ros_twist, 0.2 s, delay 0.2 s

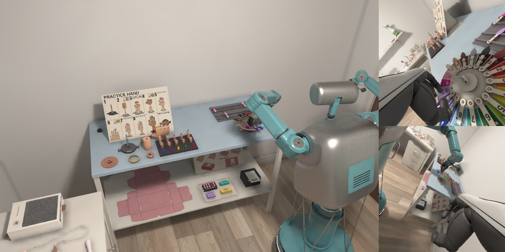R 399 -357 165, 0 0 -100, 55 84 0, 8, tips 18 31 106, 18 64 108, 7 43 74. L 545 157 68, -3 0 -100, -10 -100 0, 8, tips 17 -30 106, 18 -63 108, 7 -43 73. Base. Camera -726 1212 1221, 74 -35 -58, -44 -90 -2

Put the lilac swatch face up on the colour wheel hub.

right_twist: {linear: {x: 0.000, y: 0.000, z: 0.000}, angular: {x: 0.00, y: 0.00, z: 0.00}}
right_gripper: {position: 0.007}
right_thumb: {thumb_x: 0.000, thumb_y: 0.000, thumb_z: 0.000}
right_index: {index_x: 0.000, index_y: 0.000, index_z: 0.000}
right_middle: {middle_x: 0.000, middle_y: 0.000, middle_z: 0.000}
left_twist: {linear: {x: 0.033, y: 0.064, z: 0.088}, angular: {x: 0.00, y: -0.02, z: -1.10}}
left_gripper: {position: 0.008}
left_thumb: {thumb_x: 0.000, thumb_y: 0.000, thumb_z: 0.000}
left_index: {index_x: 0.000, index_y: 0.000, index_z: 0.000}
left_middle: {middle_x: 0.000, middle_y: 0.000, middle_z: 0.000}
cmd_vel: {linear: {x: 0.000, y: 0.000}, angular: {z: 0.00}}
